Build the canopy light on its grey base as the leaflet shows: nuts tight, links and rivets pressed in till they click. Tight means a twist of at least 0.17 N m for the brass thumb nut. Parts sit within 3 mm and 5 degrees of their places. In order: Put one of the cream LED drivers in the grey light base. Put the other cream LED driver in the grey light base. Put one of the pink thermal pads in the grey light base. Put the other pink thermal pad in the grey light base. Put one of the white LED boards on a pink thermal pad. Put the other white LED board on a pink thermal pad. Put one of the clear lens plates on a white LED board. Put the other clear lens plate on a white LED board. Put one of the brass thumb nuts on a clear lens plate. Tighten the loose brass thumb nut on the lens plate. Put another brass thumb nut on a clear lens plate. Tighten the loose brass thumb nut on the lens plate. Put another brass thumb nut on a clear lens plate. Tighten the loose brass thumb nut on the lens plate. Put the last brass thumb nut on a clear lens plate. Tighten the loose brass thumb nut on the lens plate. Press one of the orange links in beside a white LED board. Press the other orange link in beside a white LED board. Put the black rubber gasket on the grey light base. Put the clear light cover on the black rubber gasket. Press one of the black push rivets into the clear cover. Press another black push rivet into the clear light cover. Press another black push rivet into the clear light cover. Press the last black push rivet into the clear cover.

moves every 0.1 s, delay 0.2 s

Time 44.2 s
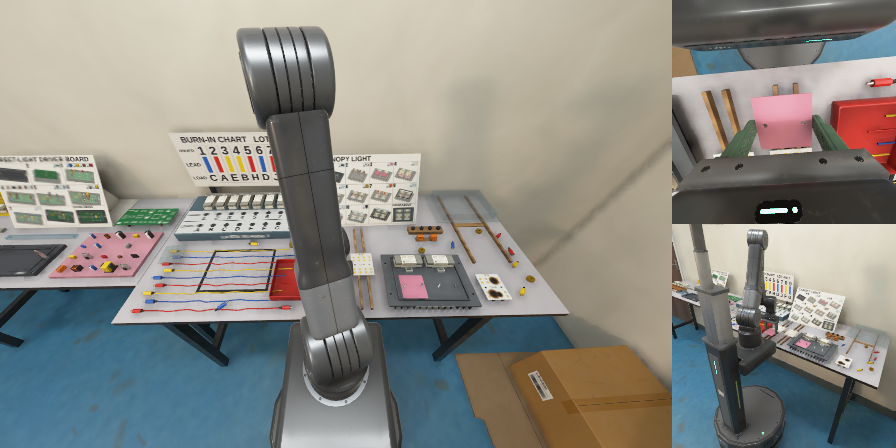C546 R503662340500600500400500498079e494512316 E500545

R560489504500501499500
R561495503
R561499502
R562500502
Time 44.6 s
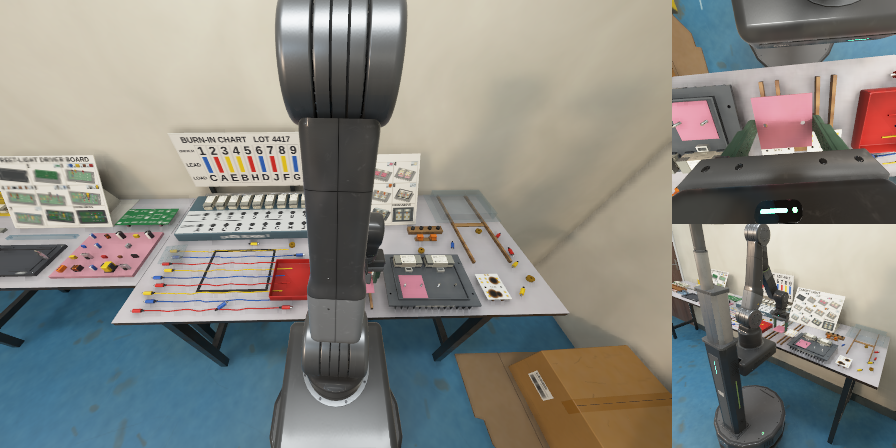C546 R527653341499600500400499499079e507510311 E500545

R562500503
R561501503
R560502502499501499500
R558502502
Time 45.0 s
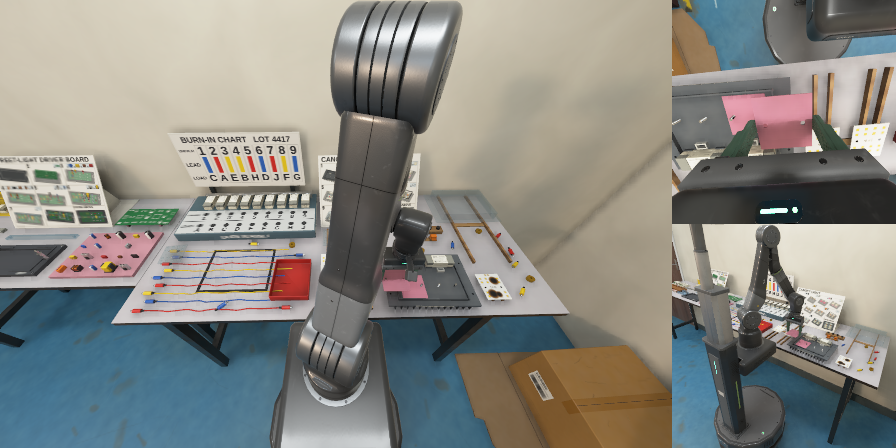C546 R554653342499600500400499499079e521513316 E500545

R555503502
R551506502
R545511502
R539515502500501499500
